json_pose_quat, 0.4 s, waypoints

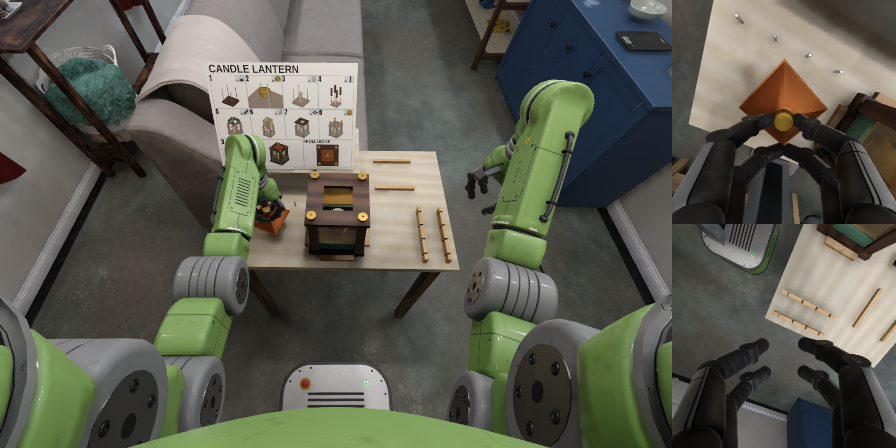R 494 -349 1084, 0 0 -100, 90 43 0, 32, tips 18 -24 147, 18 24 146, -18 24 146, -18 -24 146. L 564 196 913, 0 -1 -100, 38 -92 1, 17, tips 19 15 147, 18 -18 147, -18 -6 143, -18 6 143. Base. Camera 102 -1 1652, 50 0 -87, 0 -100 0
{"right": {"position": [0.494, -0.349, 1.084], "rotation": [0.001, -0.534, -0.845, 0.001], "gripper": 0.032, "thumb": [0.018, -0.024, 0.147], "index": [0.018, 0.024, 0.146], "middle": [-0.018, 0.024, 0.146], "ring": [-0.018, -0.024, 0.146]}, "left": {"position": [0.564, 0.196, 0.913], "rotation": [0.003, 0.981, 0.194, -0.002], "gripper": 0.017, "thumb": [0.019, 0.015, 0.147], "index": [0.018, -0.018, 0.147], "middle": [-0.018, -0.006, 0.143], "ring": [-0.018, 0.006, 0.143]}, "base": [0.000, 0.000, 0.000]}

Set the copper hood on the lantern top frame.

{"right": {"middle": [-0.018, 0.023, 0.146], "ring": [-0.018, -0.023, 0.146]}, "left": {"position": [0.563, 0.183, 1.033], "rotation": [0.001, 0.999, -0.031, -0.017], "gripper": 0.002, "thumb": [0.018, 0.001, 0.141], "index": [0.018, 0.004, 0.138], "middle": [-0.018, 0.003, 0.139], "ring": [-0.018, -0.002, 0.139]}}
